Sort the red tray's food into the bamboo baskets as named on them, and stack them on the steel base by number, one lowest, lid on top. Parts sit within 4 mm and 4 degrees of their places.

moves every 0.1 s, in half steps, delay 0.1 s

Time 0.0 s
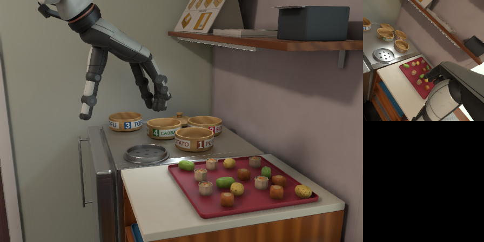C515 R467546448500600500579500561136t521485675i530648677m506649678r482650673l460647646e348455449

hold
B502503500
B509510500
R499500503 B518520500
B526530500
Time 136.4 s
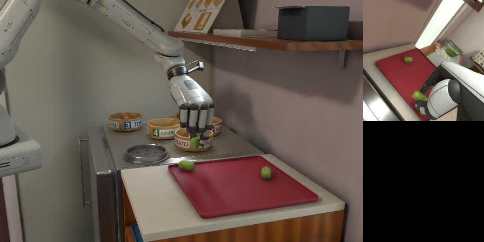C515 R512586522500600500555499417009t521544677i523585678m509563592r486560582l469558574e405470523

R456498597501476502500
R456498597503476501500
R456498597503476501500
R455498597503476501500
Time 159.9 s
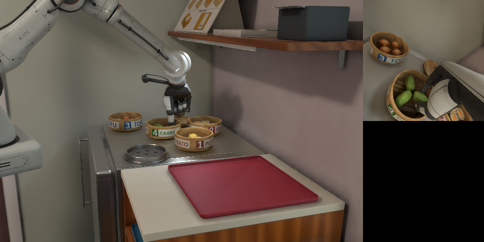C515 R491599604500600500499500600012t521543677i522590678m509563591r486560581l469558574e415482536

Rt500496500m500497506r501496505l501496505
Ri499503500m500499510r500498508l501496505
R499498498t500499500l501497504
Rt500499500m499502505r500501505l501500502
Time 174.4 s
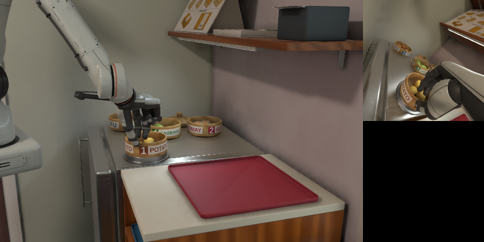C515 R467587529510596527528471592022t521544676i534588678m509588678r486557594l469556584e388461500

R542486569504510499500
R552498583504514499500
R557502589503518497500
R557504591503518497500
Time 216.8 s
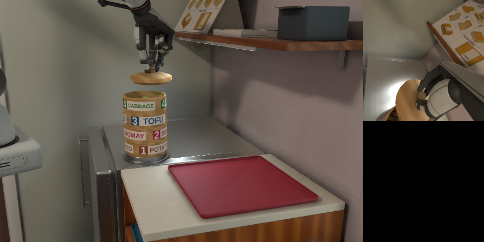C515 R474536558501600501545499589017t522547676i534586677m508585678r485560580l469559572e363455511

R492500473499498503500
R497500488498498501500
hold
hold
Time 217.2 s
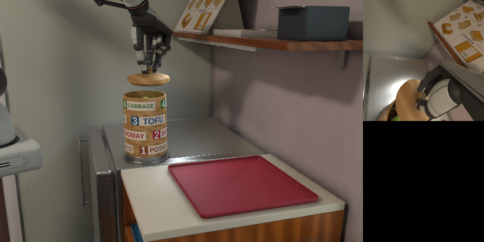C515 R472536553501600500544500590017t522547676i534586677m508585678r485560580l469559572e361455510

hold
hold
R498498501
Rt500524492r500501499
hold
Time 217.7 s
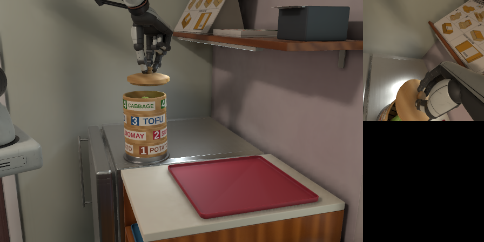C515 R472536554501600500544500590017t522547676i534586677m508585678r485560580l469559572e362455510

hold
R497500493496500501500
R496502484493500505500
R493508472491498506500
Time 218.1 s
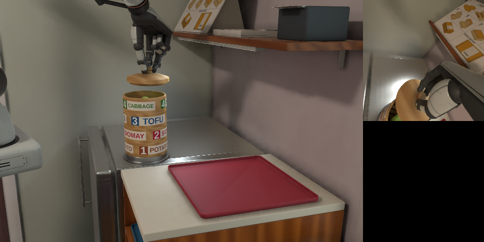C515 R472536553500600498543502590017t522547676i534586677m508585678r486561579l469559572e362455510

R490512463489498504500
R491514465489498504500
R493514472491498506500
R496518484495500504500
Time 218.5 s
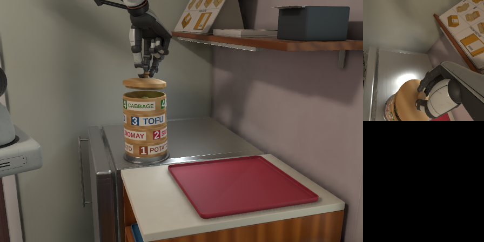C515 R470539545496599490542510590017t522547676i534586677m508585678r486561579l469559572e362455510

R498516494
R498512501
R499508503
R502506506
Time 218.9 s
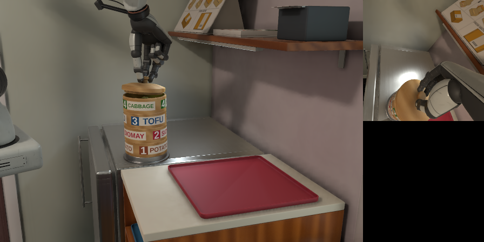C515 R470542544495599489542512590017t522547676i534586677m508585678r486561579l469559572e364455510

R502504506501500497500
R501504502505500496500
R497504497509500494500
R495506493509500496500
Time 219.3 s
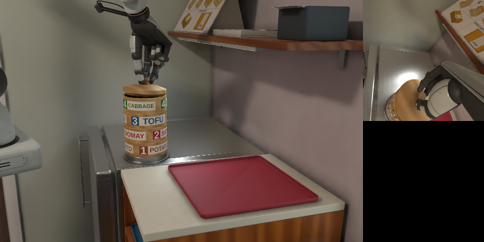C515 R470544545497600491542509590017t521547676i534586677m508585678r486561579l469559572e364455510

R494506491507500497500t500518495i498493498m500490496
R496506491506500498500t500506499i499498500m500497499
R495504493504500499500t500499500i500501500m500501500
Rt500499500m500501500
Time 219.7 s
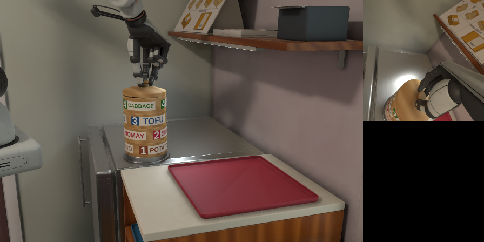C515 R470545544499600497542503591019t522546677i534587678m508586678r486561579l469559572e362455510

R499502498502500499500t500498499i500501499m500501499
Rt500498500i500502500m500502500
R497500499t500494500i500506500m500507500r500499502l500499502
Rt500492500i500511500m500511499
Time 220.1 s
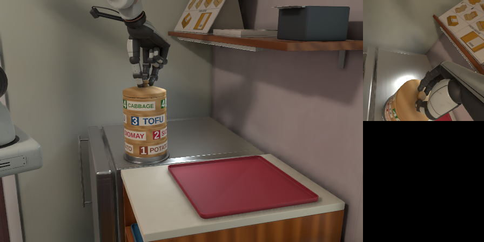C515 R470545544500600498542502591024t521544676i534589677m508589678r486561579l469559572e362455510

Rt500493500i500508500m501508499r500497509l501497507
Ri500503501m501503500r500498506l501498505
R500496500t500497500i500501500m500502500l502497505
R500482500t500492500i500506500m500507500r500498505l501499506
